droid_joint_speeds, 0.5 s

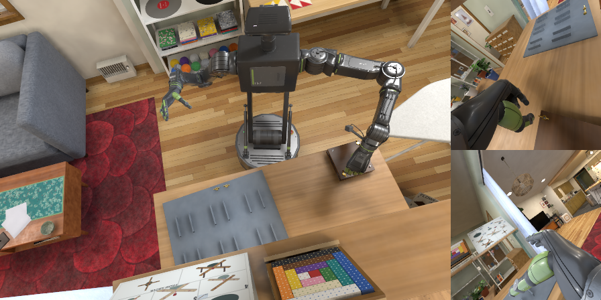R joints -24 27 72 142 86 -49 57, 316 -397 1211, 79 61 -8, 60 -73 32, 96, tips 15 -12 123, 21 106 124, 4 106 125, -13 107 122, -28 104 102. L joints 89 78 -91 99 96 -52 -11, 489 376 997, 0 0 -100, -87 50 0, 10, tips 15 -30 124, 16 -65 126, 7 -44 74, -10 -40 66, -21 -39 59. Torso joints 443. Base. Camera 940 12 2226, -39 -16 -91, -8 99 -14

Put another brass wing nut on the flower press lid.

[0.00, -0.02, -0.01, 0.00, 0.01, 0.01, -0.03, 0.00, 0.000, 0.000, 0.000, 0.000, 0.000, 0.000, 0.000, 0.000, 0.000, 0.000, 0.000, 0.000, 0.000, 0.000, 0.000, -0.02, -0.10, -0.11, 0.39, -1.24, -0.33, 2.15, 0.90, 0.000, 0.000, 0.000, 0.000, 0.000, 0.000, 0.000, 0.000, 0.000, 0.000, 0.000, 0.000, 0.000, 0.000, 0.000, 0.007, 0.000, 0.000, 0.000]
